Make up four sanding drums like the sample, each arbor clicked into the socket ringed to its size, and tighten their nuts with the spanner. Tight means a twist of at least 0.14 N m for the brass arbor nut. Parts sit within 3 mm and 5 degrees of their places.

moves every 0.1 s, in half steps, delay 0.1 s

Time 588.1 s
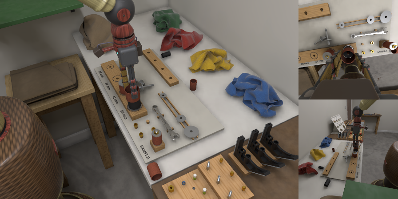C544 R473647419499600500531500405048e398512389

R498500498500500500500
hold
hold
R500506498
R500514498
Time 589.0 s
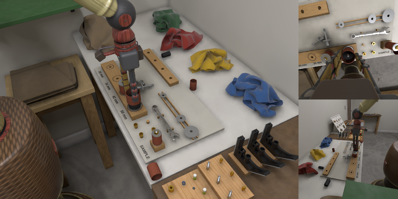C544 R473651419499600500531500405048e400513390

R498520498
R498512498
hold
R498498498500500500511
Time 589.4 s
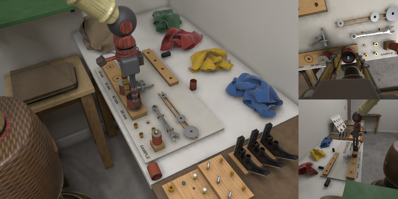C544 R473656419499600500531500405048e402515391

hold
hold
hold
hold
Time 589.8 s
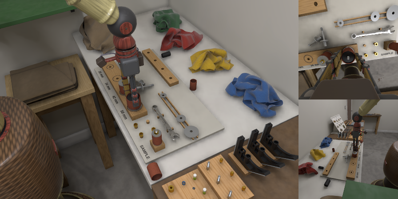C544 R473656419499600499531500405048e402515391

hold
hold
hold
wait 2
R500486498
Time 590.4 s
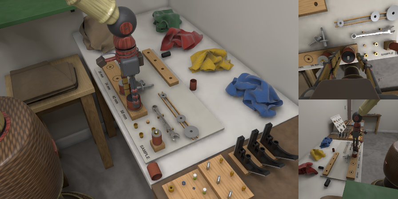C544 R473656419499600499531500405059e402515391

R500472496
R508454490500502498500
R520446482500506500500
R550460466500512500500
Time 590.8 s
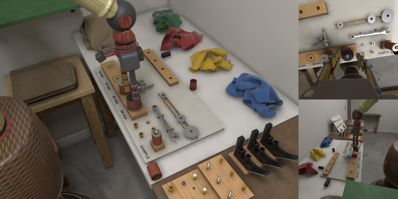C544 R475650418499600499530500404059e400513390

R574484450500518500503
R584512444500520500500
R584524444500520500500
R578532444500520498500
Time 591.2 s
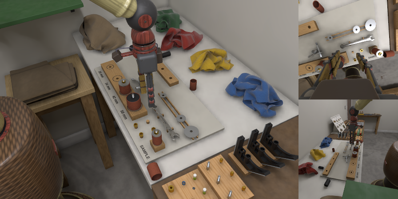C544 R490648409499600500517500402059e408515387

R578530444500520496503
R578530446500520496500
R578532446498520498500
R574530450498520498500
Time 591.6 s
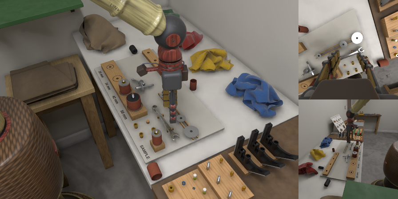C544 R507656397499600501503501400062e422522385

R562526458500516498500
R544514470500512496500
R524508482
R510500494
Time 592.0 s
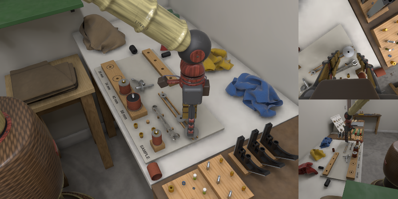C544 R520661389499600500492500400062e434531381

R502498500500502498500
hold
hold
hold
R496496500
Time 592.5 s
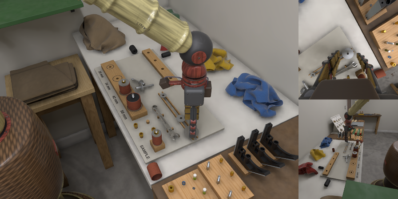C544 R521661389500600501491501400062e434531381

hold
hold
R498496500
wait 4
R496496504
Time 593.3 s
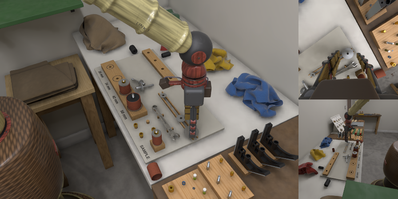C544 R520661389500600501491501400062e434531381

hold
hold
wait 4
R498504502
R498512502498498500500
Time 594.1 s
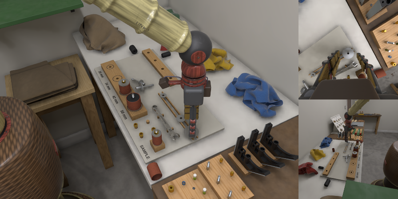C544 R520661389500600500491501400062e434531381

R498520502
R498520502
R496518500
R496512500
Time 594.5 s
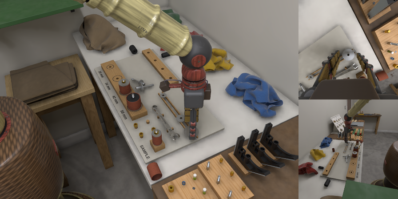C544 R520665389500600500492500400062e436533382

hold
R498498500
R498496500500500500480
hold
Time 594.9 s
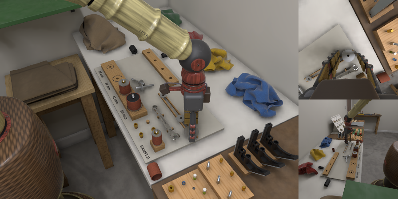C544 R520667389500600500492500400062e436534382

hold
hold
hold
hold
hold
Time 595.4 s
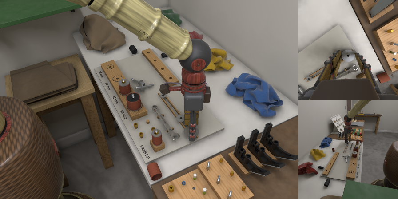C544 R520667389500600500492500400050e436534382

hold
hold
R498498500500500500495
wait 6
R496488500
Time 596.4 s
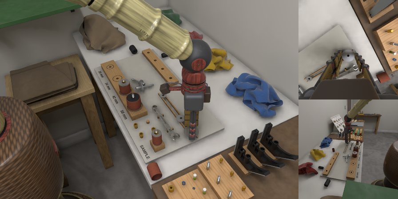C544 R520667389500600500492500400046e436534382

R494476502
R482456510500498500500
R466446522500494500500
R442448536500490500500
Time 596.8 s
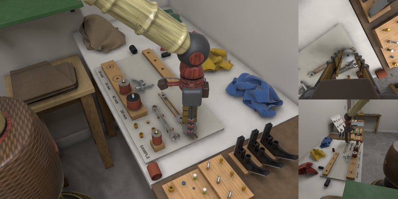C544 R517660391500600500494500400046e431529382

R424460548500486500500
R416466552500486500500
R418466554500486502500
R418466552500484502500
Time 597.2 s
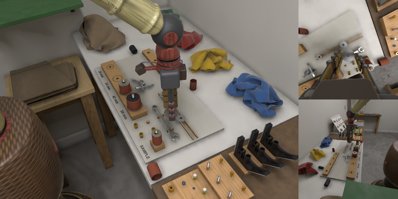C544 R501653402501600499504499400046e417519386

R418466552500484502500
R416464552502484502500
R418466552502486502500
R424474546500486502500
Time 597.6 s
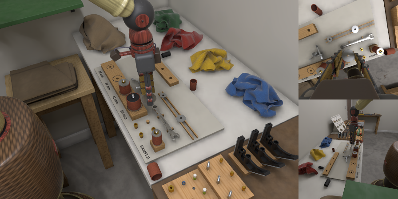C544 R485647412501600500514500401046e407513388

R434484540500488502500
R458500526502492502500
R480510512
R494508502
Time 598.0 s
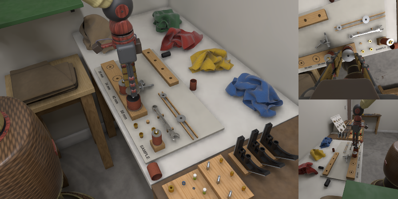C544 R473645419501600500521500402046e397510389

R498500500500500502500
R498496498
hold
hold
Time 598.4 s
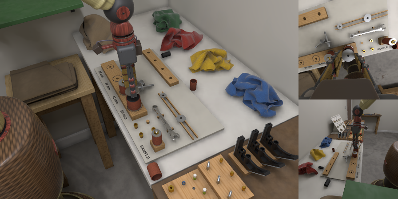C544 R473646419500600500521500402046e398510389

hold
R500498496
hold
hold
hold
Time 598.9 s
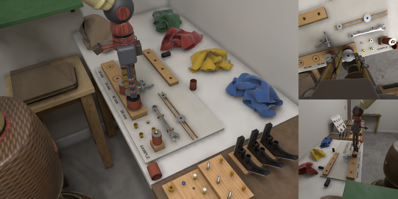C544 R473646419500600500521500402046e398510389

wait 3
R500506496
R498514496502500500500
R498518498
R498512498
R498506498
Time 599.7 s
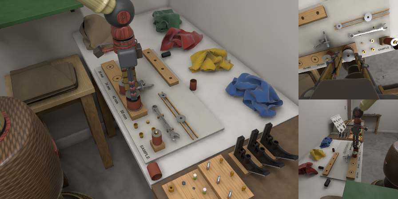C544 R474649419500600501521501402046e399511389

hold
hold
hold
R500504498
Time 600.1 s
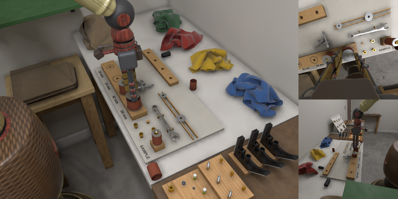C544 R473650419500600501521501402046e400511390

R500508498
R498510498
R500508498
hold
